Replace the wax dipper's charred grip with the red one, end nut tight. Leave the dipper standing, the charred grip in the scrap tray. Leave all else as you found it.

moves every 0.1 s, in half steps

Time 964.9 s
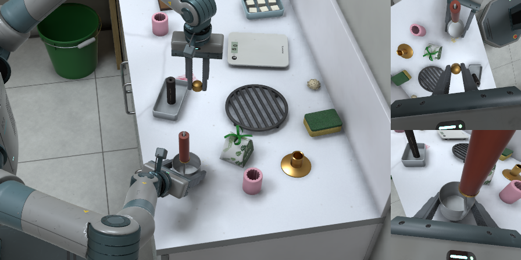C549 R503868538542558570586500449079e465779422 L506811561500600500400500508028e440741615

L469464377500488500500
L470466375500488500500
L469466377500488500500
L472470392498490501500
L478476414497492499500
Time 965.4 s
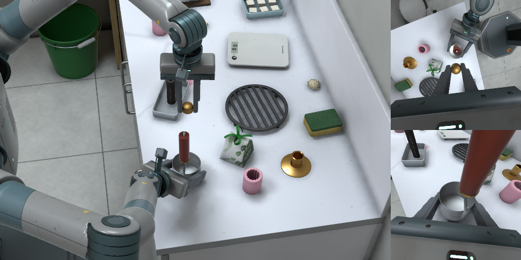C549 R503868538542558570586500449079e465779422 L500804534500600501400500499028e440738594

L483484444497494499500
L490490473
hold
hold
hold
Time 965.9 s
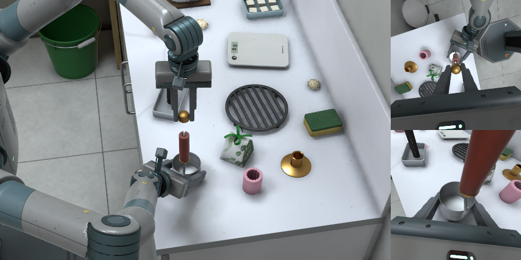C549 R503868538542558570586500449079e465779423 L499802526500600500400500496028e439738588

L498518501
L497538499
L497554499
L498558501
L498548501
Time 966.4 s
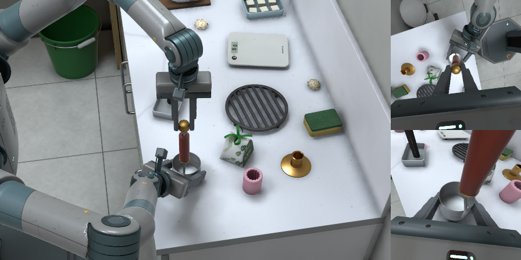C549 R503868538542558570586500449079e465779422 L499812526500600500400500496028e441740589

L497534502
L498522501
L497518502
hold
hold
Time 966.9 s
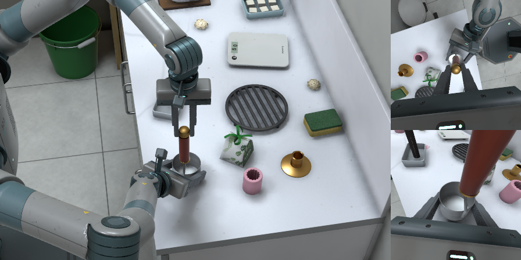C549 R503868538542557570586500449079e465779422 L499816526500600500400500496028e443741590

hold
L498502501500546500500
L498502501500592500500
L498502501500626500500
L498502501500634500500e525536517
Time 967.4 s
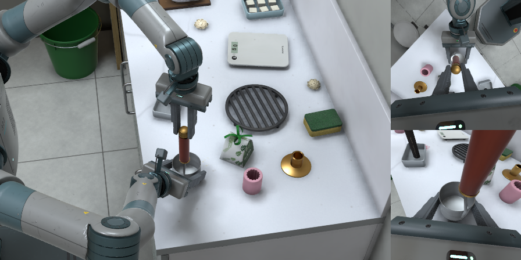C549 R503868538542557570586500449079e465780422 L499816526500600500412500548028e445745592

L498502501499636498500
L498502501499638498500
L498502501497638499500
L498502501498638501500
L498502501498636501500
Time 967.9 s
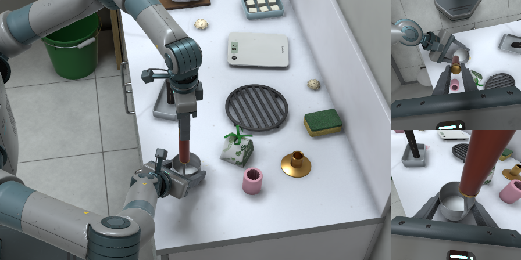C549 R503868538542557570586500448079e464780422 L499816526500600501497499600028e450752596

L498502501497636499500
L498502501497638499500
L498502501497638499500e519534507
L498502501498638501500
L497502499498638501500
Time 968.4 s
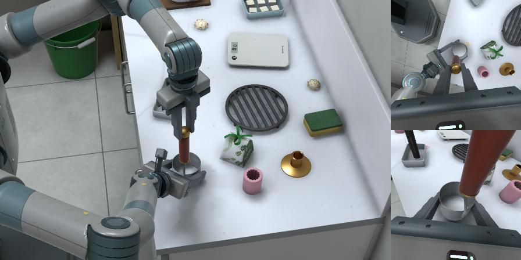C549 R503868538542557570586500449079e464780422 L499816526500600500585500553028e454759598

L497502499498638501500
L498502501498638501500
L498502501498636501500
L498502501498636501500
L498502501498638501500
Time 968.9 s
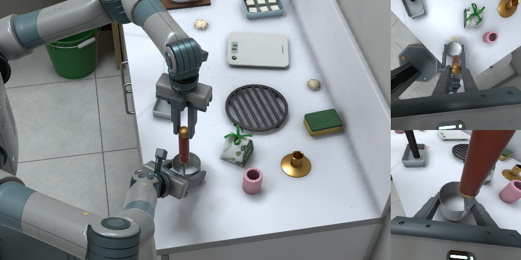C549 R503868538542557571586500449079e464780422 L499816526500600500589501454028e457765598

L498502501500638500500
L498502501500638500500e508522497
L498502501497638499500
L497502499497638499500
L497502499497636499500
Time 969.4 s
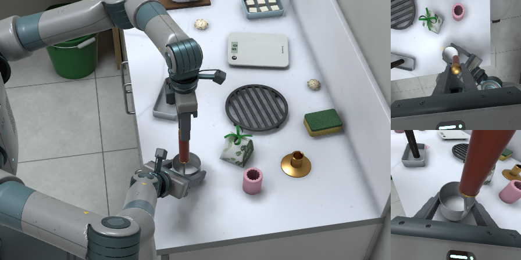C549 R503868538542557570586500448079e465780422 L499816526500600501505501400028e459770598

L497502499500636500500
L497502499500630500500
L498502501498592501500
L497502502497548499500
hold
